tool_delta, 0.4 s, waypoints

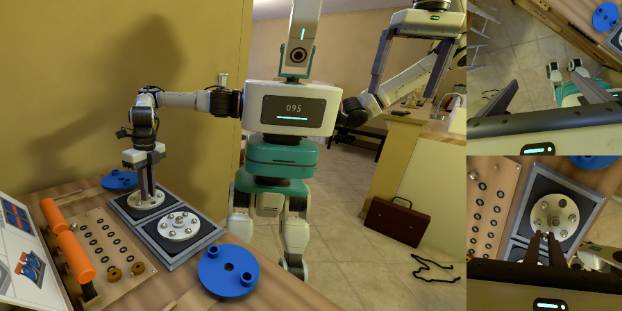R -255 406 624, -1 100 -1, 45 1 89, 17. L 419 23 561, 0 100 0, -100 0 3, 128. Base. Camera 1272, 3 37 93, 100 -7 0

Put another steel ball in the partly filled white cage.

R492510523499499500494 L500500500 B500500500
